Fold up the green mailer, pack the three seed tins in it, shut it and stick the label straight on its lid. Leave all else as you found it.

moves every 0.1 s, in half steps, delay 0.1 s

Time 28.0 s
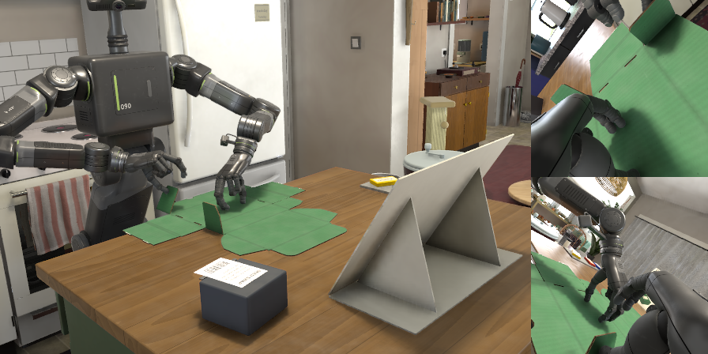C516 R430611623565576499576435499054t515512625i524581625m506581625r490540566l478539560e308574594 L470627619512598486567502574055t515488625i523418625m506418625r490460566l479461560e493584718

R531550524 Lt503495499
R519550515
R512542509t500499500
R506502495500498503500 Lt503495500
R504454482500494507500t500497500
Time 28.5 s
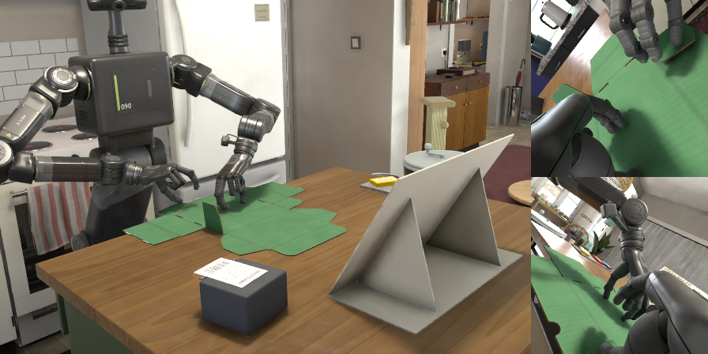C516 R436622629564577499577436499051t515515624i524581625m506581625r490540566l478539560e317585596 L470627619512598486567503574055t515488624i524418625m506418625r490460566l479461560e493584718

R503436478500492507500 Lt503495501
R501444482500494507500t500498500e507424467
R502452483501494504500e513416468 Li499500500
R503452485501494504500e519402468
R493452470499496506500e500390477
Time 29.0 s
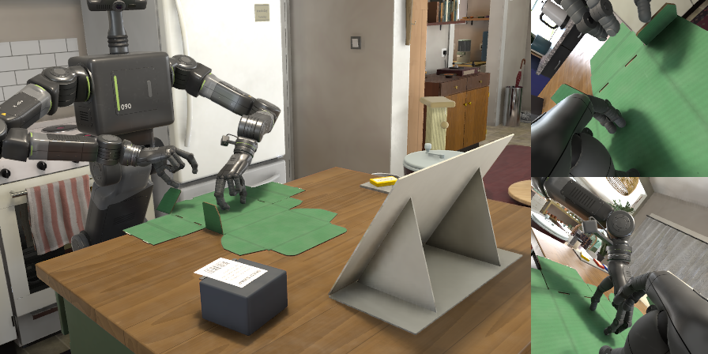C516 R436607624560580502580440504055t515512624i524581625m506581625r490540566l478539560e320568587 L470627619512598486567503574055t515488624i524418625m506418625r490460566l479461560e494584718

R472454443499496506500e462400499
R454466420e429428519
R442490411502500499500e413472534
R443510422500502497500e421504538 Li501500500
R460518447 Lt503496501
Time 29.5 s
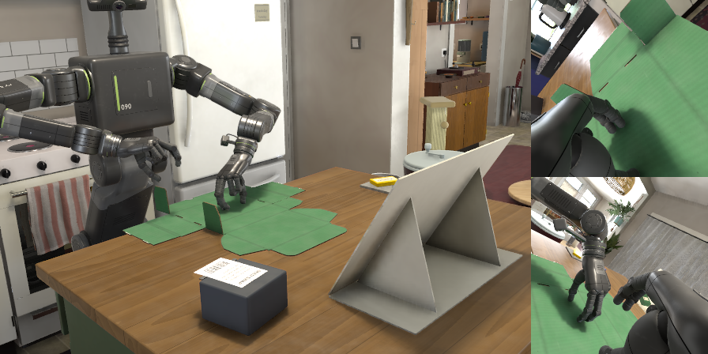C516 R425598607559581503581441505055t515512624i524581625m506581625r490540566l478539560e308549588 L470627619512598486567502574055t515488624i523418625m506418625r490460566l479461560e494584718

R480520470500502500500
R487520477502502499500
R486518478500502497500
R482520476
R482518476 Lt503495500
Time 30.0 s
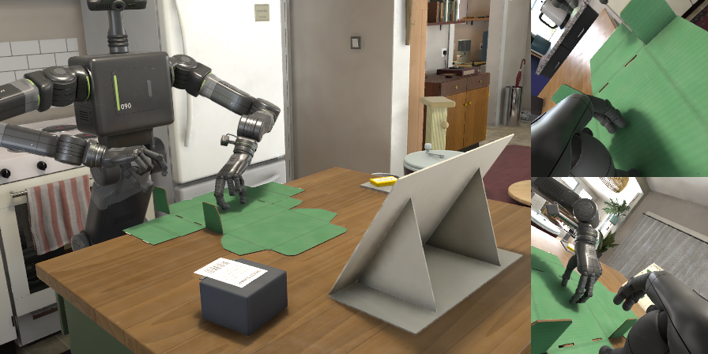C516 R419602599560580502580440504055t515512624i524581625m506581625r490540566l478539560e298557595 L470627619512598486567502574055t515488625i524418625m506418625r490460566l479461560e493584718

R481520475499502498500
R478524471500504497500
R477526470
R476524468500502497500
R476524468 Li499500500
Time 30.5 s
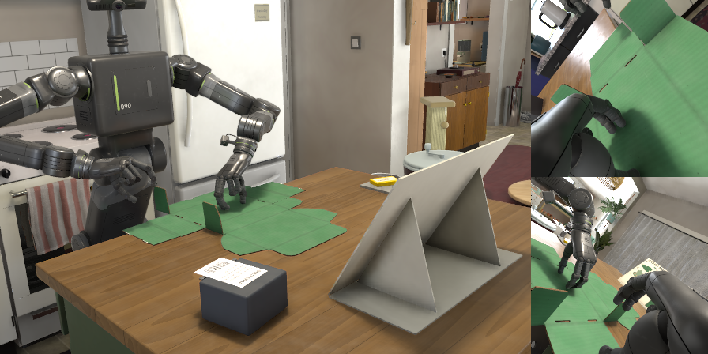C516 R412607592561579502579439503055t515512624i524581625m506581625r490540566l478539560e292565601 L470627619512598486567502574055t515488625i524418625m506418625r490460566l479461560e493584718

R469534459500504497500
R455544441499506496500e478542537
R455564441499506496500e486572548
R475586461500504497500e506592548
R510576493e522584536 Li501500500
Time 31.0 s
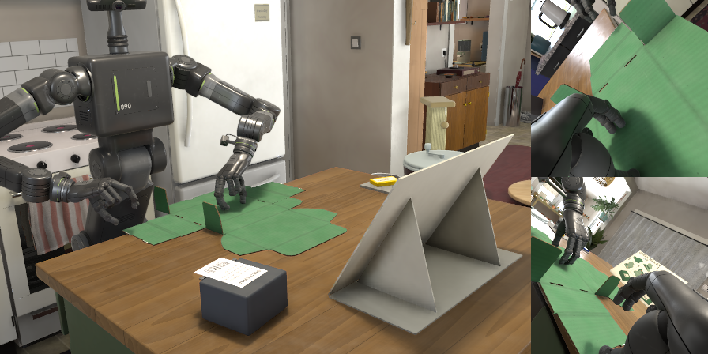C516 R402619579564577499577436500055t515512624i524581625m506581625r490540566l478539560e287576610 L470627619512598486567502574055t515488625i523418625m506418625r490460566l479461560e494584718

R544544525500502500500e525550513
R555496533
R544456525
R531432514
R526424511
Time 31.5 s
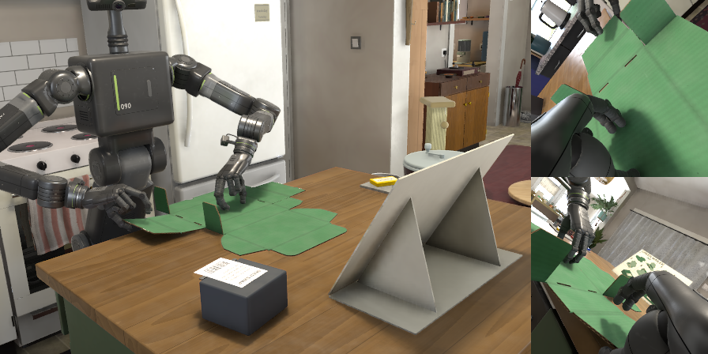C516 R411620584565576498576435499056t515511624i524581625m506581625r490540566l478539560e292586612 L470627619512598486567502574055t515488624i524418625m506418625r490460566l479461560e493584718

R528424514t500502501 Lt504495500
R533432520t499502501e508424454
R533444523t499503501e513428458
R526464518t499503500
R521478514 Li499500501
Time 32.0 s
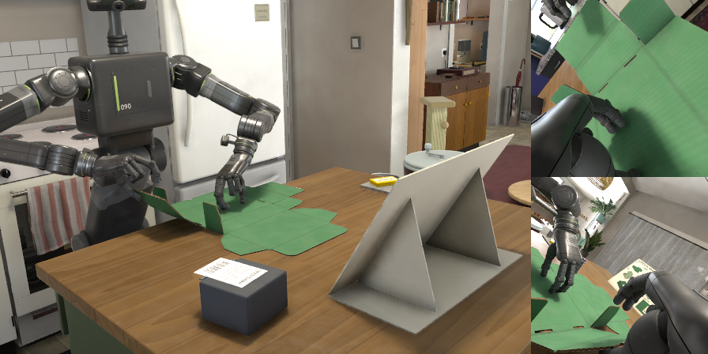C516 R418602589565576498576435499056t515511625i524581625m506581625r490540566l478539560e294569601 L470627619512598486567502574055t515488624i524418625m506418625r490460566l479461560e494584718

R518484514
R518484514t500503500
R518484514
R519486515
R521488517
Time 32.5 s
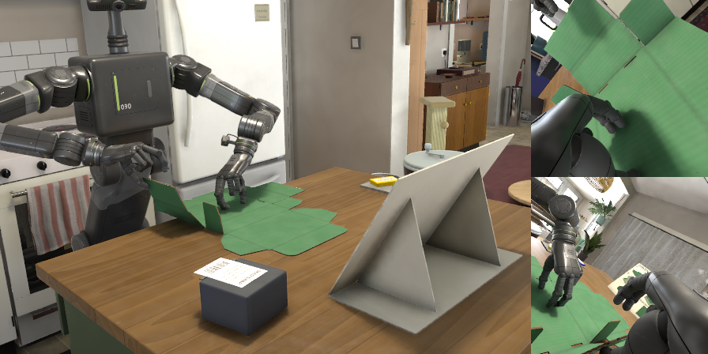C516 R422597593565576498576435499055t514512625i524581625m506581625r490540566l478539560e298559595 L470627619511598486567503574055t515488624i523418626m506418625r490460566l479461560e494584718

R522490519t501502499e525460481 Li500500499
R525490519e528464481
R526490521t502502499e527468482
R528492524e534470482
R536490531
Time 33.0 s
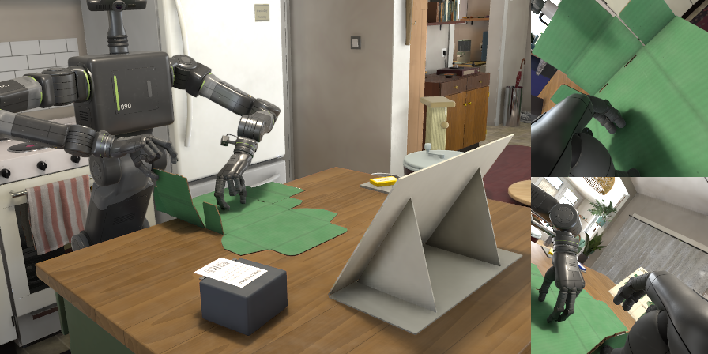C516 R428593599565576498576435499054t514513624i524581625m506581625r490540566l478539560e305550590 L470627619512598486567502574055t515488624i523419625m506418625r490460566l479461560e494584718

R532492529
R518500514t501501501
R507502502
hold
Lt504496501
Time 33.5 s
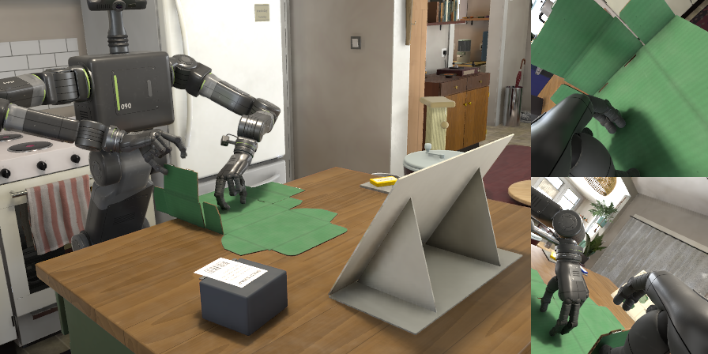C516 R433591603565576498576435499054t515513625i524581625m506581625r490540566l478539560e312546587 L470627619512598486567502574055t515488624i523419625m506418625r490460566l479461560e493584718

R499504498500496500500t501500500
R490508493500490500500
R484508489502484499500
R481512485502484499500
R481514485500486500500
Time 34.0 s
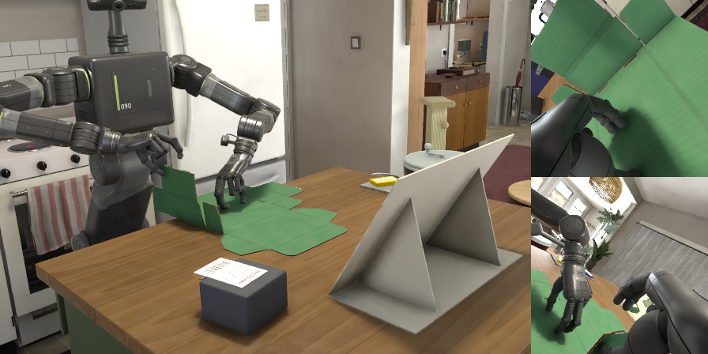C516 R430592602565576504576435505054t515513625i524581625m506581625r490540566l478539560e307550589 L470627619512598486567502574055t515488625i523419625m506418625r490460566l479461560e493584718

R482514486500488503500t501499500
R485512487500488503500
R488508487500488500500
R487510490500488500500
R486510491500488500500 Lt503496500
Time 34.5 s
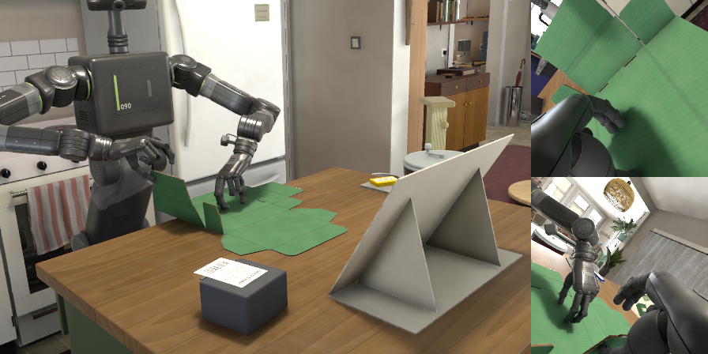C516 R424594599563577511576436514055t515512625i524581625m506581625r490540566l478539560e301563594 L470627619512598486567502574055t515488625i523419625m506418625r490460566l479461560e493584718

R479516489500478500500
R470522487500468503500 L501522504
R464520502498464504500 L504494505
R464512522498464504500 L510462507495500506500
R474504542494466509500t499500500 L533446510484494512500t501499500
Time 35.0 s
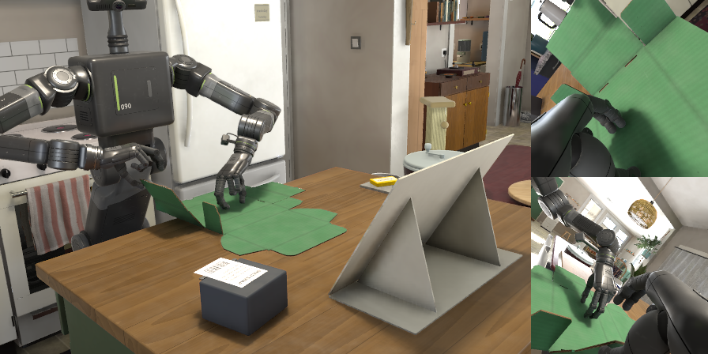C516 R416598598557578526570437533055t516511625i524581625m506581625r490540566l478539560e300568596 L471625619511598487567503574052t517485625i523419625m506418625r490460566l479461560e494583718

R486500554492470516500 L555456519476490521500t498502500
R511498557487478522500 L568478524473486523500t497503500
R532496556482486526500 L573488523473486523500
R544498555478490527500 L573494520471486525500t499502500
R546500553476492528500 L572496518471486525500e494520545
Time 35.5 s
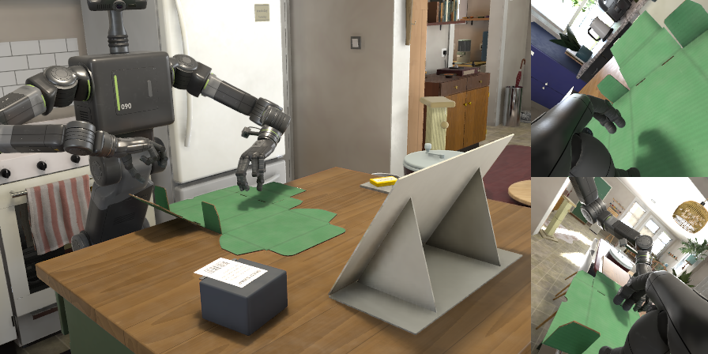C516 R417598611536589527571455554055t515511625i524581625m506581625r490540566l478539560e307567592 L486616623496594465556531577054t515487625i523419625m506418625r490460566l479461560e496585731

R548506554471496525500 L571496517473486523500
R548510554466502518500 L569494518471486522500
R548516554465504514500 L567496519471486522500
R551524554467504513500 L569496521473486523500
R554546547474504509500e594506491 L566496518474486522500
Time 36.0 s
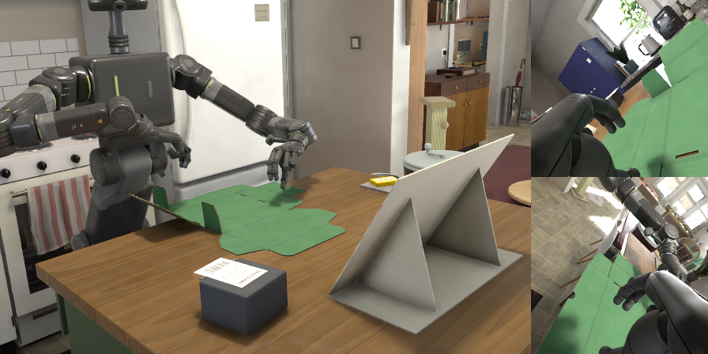C516 R430601625518598500576487564055t515511625i524581625m506581625r490540566l478539560e329566584 L504614626483579441536561571055t515488625i523419625m506418625r490460566l479461560e491593740

R555570543484502505500 L565498516473486521500
R545578533491502502500 L554510512476488518500
R531574524 L539522508484492515500
R515564513 L517534502490496507500
R505558506 L502540499
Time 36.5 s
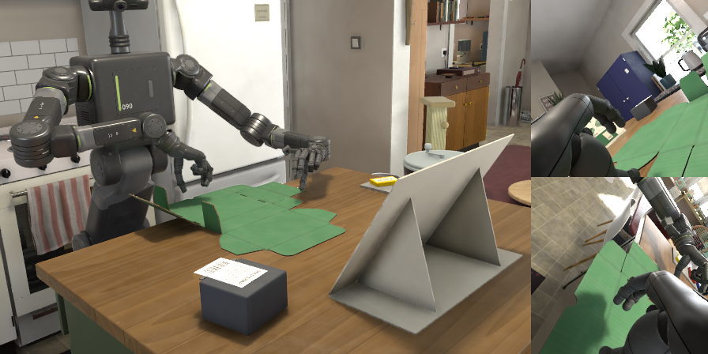C516 R442619633513598489577497563055t515511625i524581625m506581625r490540566l478539560e348573586 L519615629478562424517579559055t515488625i523419625m506418625r490460566l479461560e486600736

R500552503 L495530496
R498546501 L495510496
R498530501 L486500488
L473500478
R497504500 L469502473e498504497
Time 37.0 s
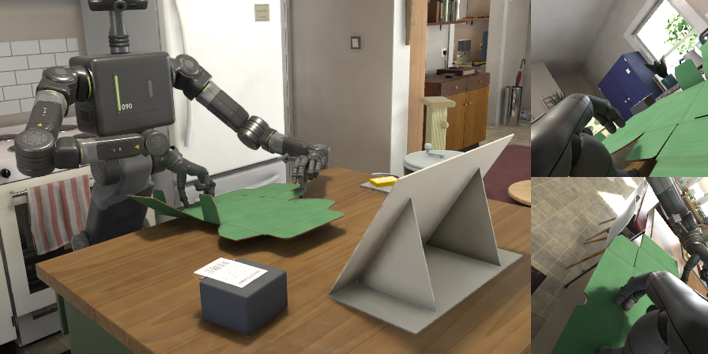C516 R442629634514598489577497563055t514511625i524581625m506581625r490540566l478539560e349579588 L517620627478561424517579558055t515488625i523419625m506418625r490460566l479461560e484602733

R499500498t501501500 L472502476e499502498
R503478490 L483502485
R513456480
R529464455
R542486430
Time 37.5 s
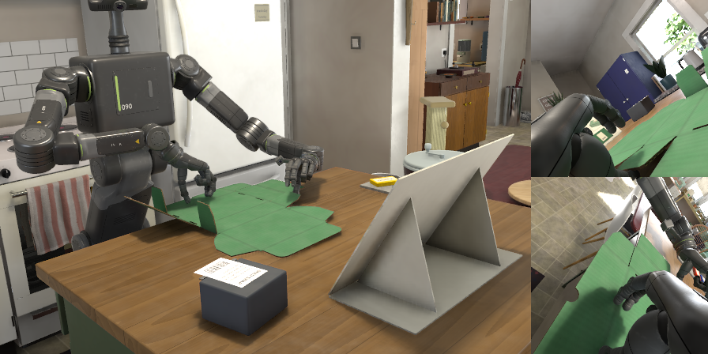C516 R444623631514598489577496563055t515512625i524581625m506581625r490540566l478539560e349577587 L513620623478561424517579559055t515488625i523419625m506418625r490460566l479461560e483603732

R550498417 Lt500500499
R551502416e532482499 L498500501
R542510430
R530520447
R515534471
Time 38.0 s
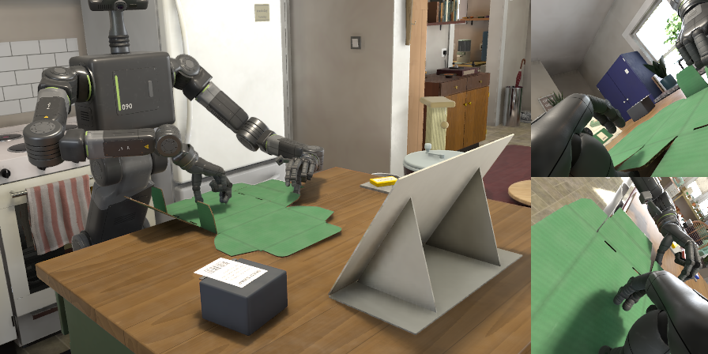C516 R457624610514598489577496563055t515512625i524581625m506581625r490540566l478539560e357573587 L513620623478561424517579559056t515489624i523419625m506418625r490460566l479461560e483603732

R503540490
R497530500 Lt500499501
R494528499t499501500
hold
Lt501498500
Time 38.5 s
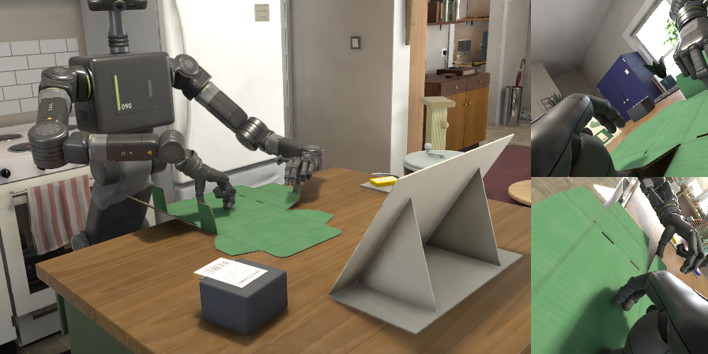C516 R459627608514598488578497563056t514511624i523581625m506581625r490540566l478539560e359575588 L512620624478561424517579558056t515489625i523419625m506418625r490460566l479461560e483603732

Rt501502500
Ri500501500
Rt501503501 L500504497t501498500
L501504494
hold
Rt501503501 Lt500498500
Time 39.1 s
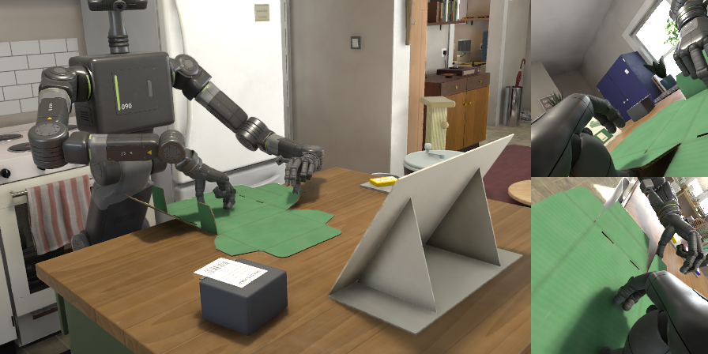C516 R459627608513598488578497563056t515511624i524582625m506581625r490540566l478539560e359575588 L513620623478561424517579558055t515489624i523419625m506418625r490460566l479461560e483603732

hold
hold
L490480480507496500500t500498500
L477456463515490496500
R496526498503498498500 L464448452519484495500
Rt501504500 L456456448519480495500
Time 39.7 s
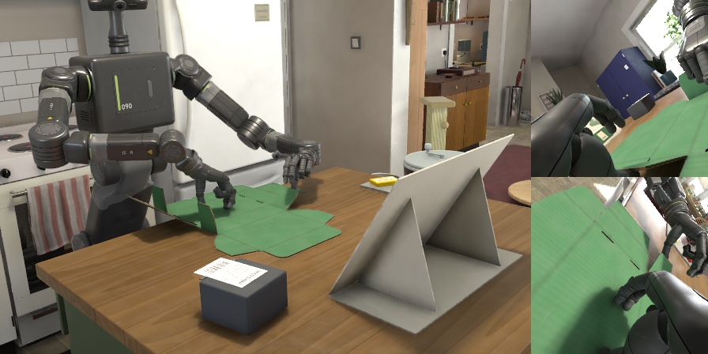C516 R459627608513598487578498563056t515511625i524582625m506581625r490540566l478539560e359574588 L511615619481565426516576563055t515488624i523419625m506418625r490460566l479461560e485601733

Rt500504500 L450474448518480497500
L449490446516480498500e547432489
L451510449510484500500e537438477
L452528454504490502500e515468466
L454546460501496502500t501498500e491508464
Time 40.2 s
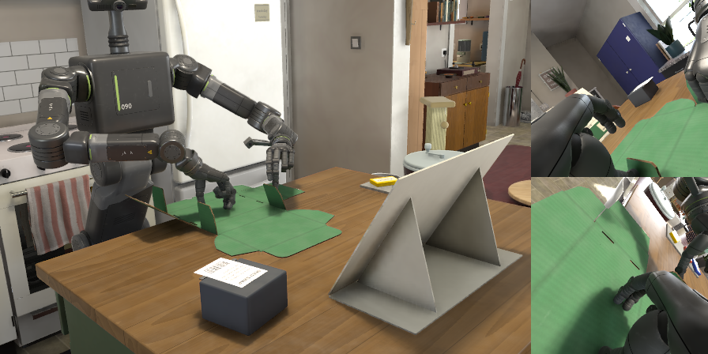C516 R459627608513598487577498563056t515511624i524582625m506581625r490540566l478539560e359574588 L498610606495576435506565576055t515488624i523419625m506418625r490460566l479461560e494588732

L467552470e479528473
Rt500504500 L483552481
Ri500499501 L493546488t501500500
Rt500504501 L499518506e495508506
R496526498 L501480527t501504500e509494531
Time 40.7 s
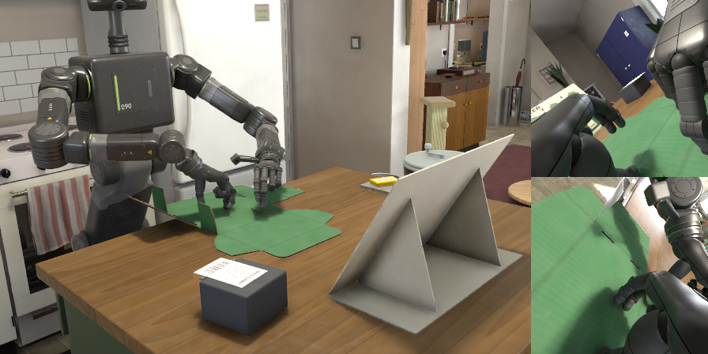C516 R459627608513598487577498563056t515511624i524582625m506581625r490540566l478539560e359575588 L491620599496576435504565576050t515483624i523419625m506418625r490460566l479461560e490593725

Rt500505501 L508450550t501507500
L515438569t500505500
Rt499504500i500499499 L517452588
L518476599t500501500
L514492608
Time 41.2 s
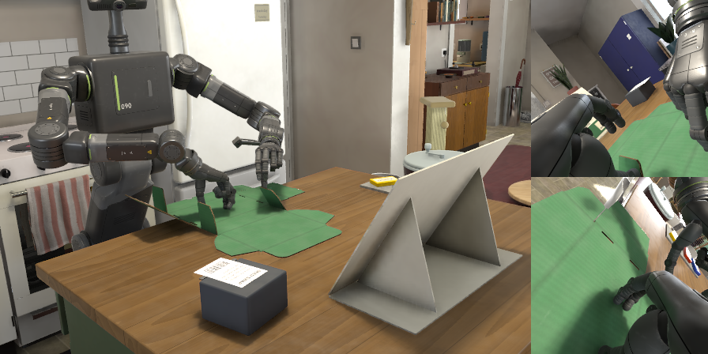C516 R459627608514598487577497563055t516512625i524582626m506581625r490540566l478539560e359574588 L492609615497576435505565576055t515489624i523419625m506418625r490460566l479461560e494589741

L505504609t500499500
Ri500501500 L491512607
L477520603
L469524594
L468526580
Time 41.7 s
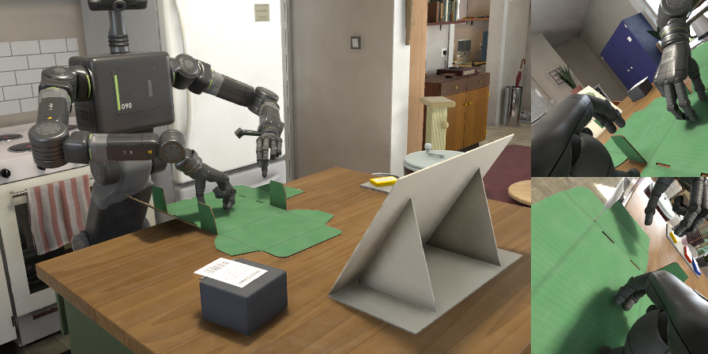C516 R459627608513598487577498563055t515512625i524581625m506581625r490540566l478539560e359574588 L491609644497576435505565576055t515488624i523419625m506418625r490460566l479461560e492579769

L470526570
L473528563
Rt500504499 L472534562
L471540557
L474558532e443536528
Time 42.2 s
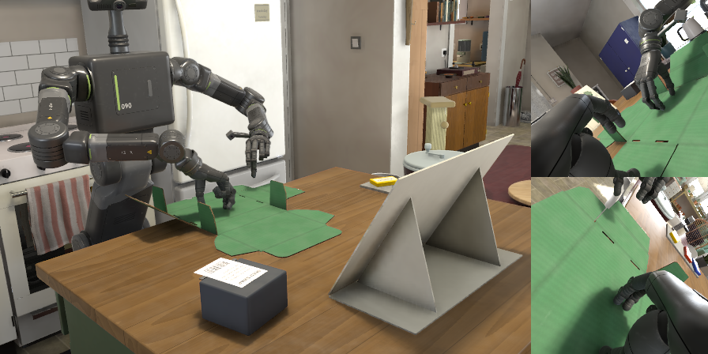C516 R459627608513598487577498563055t515512624i523582625m506581625r490540566l478539560e359574588 L483615664496576435505565576055t515488624i523419625m506418625r490460566l479461560e477583788

R496526498t500505500 L474568502e463544501
Ri501501501 L468536474
Rt500505501 L464492462
L471460469
L480450480
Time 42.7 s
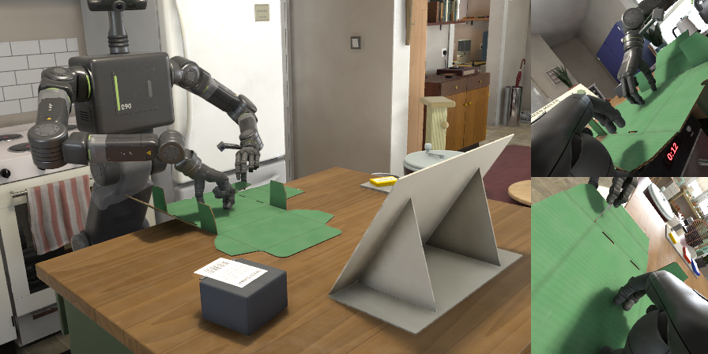C516 R459627608514598488577497563055t514512624i523581626m506581625r490540566l478539560e359575588 L474624664496576435505565576056t514489624i523419625m506418625r490460566l479461560e474588788

Rt500505501i501502500 L485452484
L479460479
L471468472
Rt501505500 L465476467t501498501
L453486455
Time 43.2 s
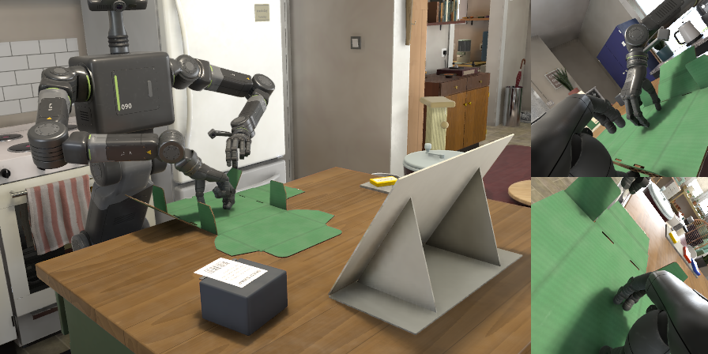C516 R459627608514598487578497563055t515512625i524582626m506581625r490540566l478539560e359575588 L468611659496576435504565576056t515489624i523419625m506418625r490460566l479461560e491569780

L446504448
L444526447t501497500
L452540454
L463548465
Rt501504500 L477550477
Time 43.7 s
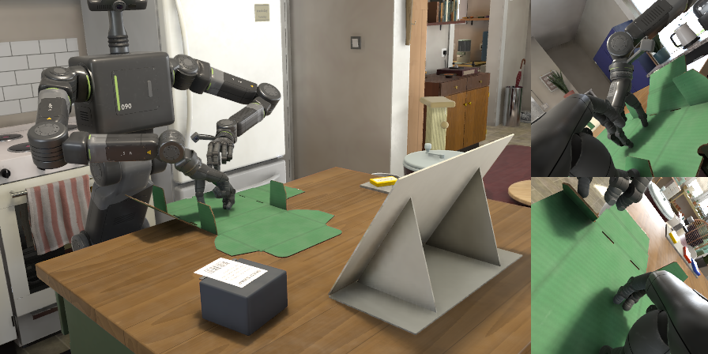C516 R459627608514598487577497563055t515512624i524582626m506581625r490540566l478539560e359575588 L454613647496576435505565576054t515488625i523419625m506418625r490460566l479461560e495578764

Ri500501499 L489550486e483538491
Ri500500499 L498526491
L512478493504504499500t501501499
Ri500499500 L520444493507508500500t501502499
L521438494507508500500e540416487
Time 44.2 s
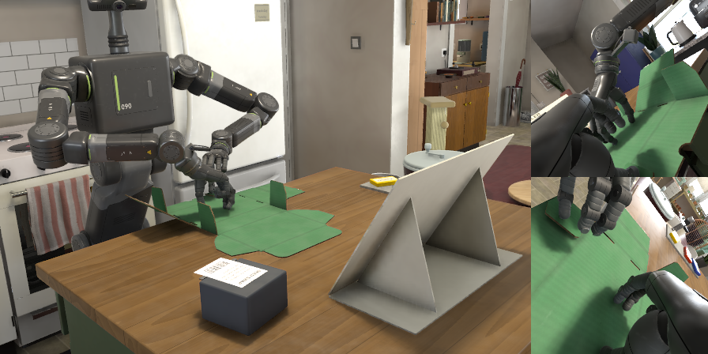C516 R459627608514598487577498563055t514512624i524583625m506581625r490540566l478539560e359575588 L452619644496577436506564577052t516486625i523419625m506418625r490460566l479461560e494583759

L516450495507506500500t499502500e533422487
L516454495506504501500e531412481
Ri499499501 L518454497506506501500e528400484
L541454511504504499500e515396513
L572458528504502499500e498410554
